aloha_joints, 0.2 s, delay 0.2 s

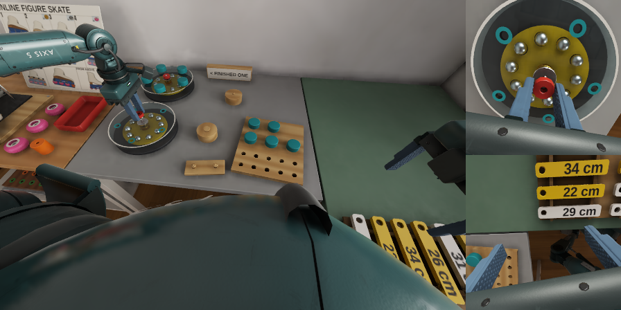R joints 86 68 -69 137 -78 102 139, 303 -238 184, 0 1 -100, -93 -36 -1, 106. L joints 112 75 -122 96 -85 79 119, 428 447 81, 0 0 -100, -99 -17 0, 27. Torso joints 345. Base. Head 17 54. Camera 99 22 463, 56 17 -81, 30 -96 0
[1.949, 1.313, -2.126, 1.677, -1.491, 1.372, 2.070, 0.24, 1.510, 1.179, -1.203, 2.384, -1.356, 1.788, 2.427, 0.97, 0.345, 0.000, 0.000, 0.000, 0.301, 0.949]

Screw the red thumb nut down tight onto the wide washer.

[1.920, 1.312, -2.134, 1.678, -1.502, 1.337, 2.073, 0.00, 1.510, 1.179, -1.203, 2.385, -1.356, 1.788, 2.427, 0.97, 0.345, 0.000, 0.000, 0.000, 0.300, 0.949]
